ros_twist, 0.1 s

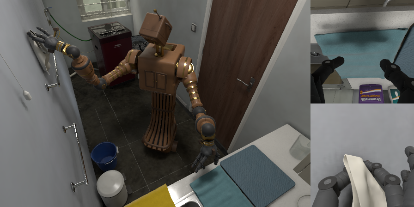R 588 -585 1623, 23 -87 44, -91 -35 -22, 0, tips 0 -8 145, 23 78 145, 0 8 149, -23 78 145. L 705 523 1021, 32 25 -91, -62 79 0, 62, tips 0 41 145, 23 -101 131, 0 -39 147, -23 -103 129. Camera 1314 395 1998, -70 -24 -67, -32 95 -1

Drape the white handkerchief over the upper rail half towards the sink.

right_twist: {linear: {x: 0.004, y: -0.001, z: -0.163}, angular: {x: 0.00, y: 0.00, z: 0.00}}
right_gripper: {position: 0.000}
right_thumb: {thumb_x: 0.000, thumb_y: 0.000, thumb_z: 0.000}
right_index: {index_x: 0.000, index_y: 0.000, index_z: 0.000}
right_middle: {middle_x: 0.000, middle_y: 0.000, middle_z: 0.000}
right_ring: {ring_x: 0.000, ring_y: 0.000, ring_z: 0.000}
left_twist: {linear: {x: 0.009, y: -0.004, z: 0.000}, angular: {x: 0.00, y: 0.00, z: 0.00}}
left_gripper: {position: 0.062}
left_thumb: {thumb_x: 0.000, thumb_y: 0.000, thumb_z: 0.000}
left_index: {index_x: 0.000, index_y: 0.000, index_z: 0.000}
left_middle: {middle_x: 0.000, middle_y: 0.000, middle_z: 0.000}
left_ring: {ring_x: 0.000, ring_y: 0.000, ring_z: 0.000}
